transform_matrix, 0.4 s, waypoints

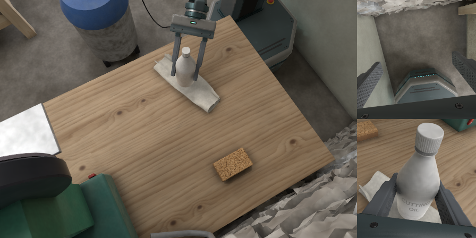R 348 -658 100, 61 -54 -57, -66 -75 0, 61. L 674 -5 161, 0 0 -100, 0 -100 0, 128. Camera 649 -828 765, -26 12 -96, 47 88 -2
right matrix: 0.432 -0.662 0.613 0.348 -0.379 -0.750 -0.543 -0.658 0.819 0.002 -0.574 0.100; gripper: 0.061
left matrix: 1.000 0.000 -0.002 0.674 0.000 -1.000 0.002 -0.005 -0.002 -0.002 -1.000 0.161; gripper: 0.128

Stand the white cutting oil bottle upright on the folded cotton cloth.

right matrix: 0.432 -0.661 0.613 0.348 -0.378 -0.750 -0.542 -0.658 0.819 0.002 -0.574 0.085; gripper: 0.048
left matrix: 1.000 0.000 -0.001 0.673 0.000 -1.000 0.001 -0.005 -0.001 -0.001 -1.000 0.161
